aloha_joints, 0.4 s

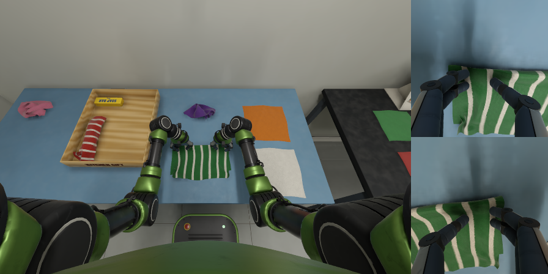R joints -9 9 85 39 -87 99, 516 -87 26, 0 -2 -100, 0 -100 2, 35, tips 0 -27 146, 12 25 146, -12 25 147. L joints -3 8 85 39 -91 95, 517 128 24, -1 1 -100, 0 -100 -1, 35, tips 0 27 146, 12 -26 148, -12 -25 146. Torso joints 691. Base. Head 0 60. Camera 101 0 880, 49 0 -87, 0 -100 0
[-0.057, 0.147, 1.482, 0.685, -1.583, 1.655, 0.28, 0.000, 0.027, 0.146, 0.012, -0.026, 0.148, -0.012, -0.025, 0.146, -0.152, 0.152, 1.482, 0.673, -1.521, 1.731, 0.28, 0.000, -0.027, 0.146, 0.012, 0.025, 0.146, -0.012, 0.025, 0.147, 0.691, 0.000, 0.000, 0.000, -0.001, 1.052]

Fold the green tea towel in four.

[-0.050, 0.129, 1.585, 0.685, -1.636, 1.690, 0.28, 0.000, 0.026, 0.146, 0.012, -0.026, 0.147, -0.012, -0.025, 0.146, -0.146, 0.136, 1.583, 0.671, -1.581, 1.771, 0.28, 0.000, -0.026, 0.145, 0.012, 0.025, 0.146, -0.012, 0.025, 0.147, 0.691, 0.000, 0.000, 0.000, -0.002, 1.051]
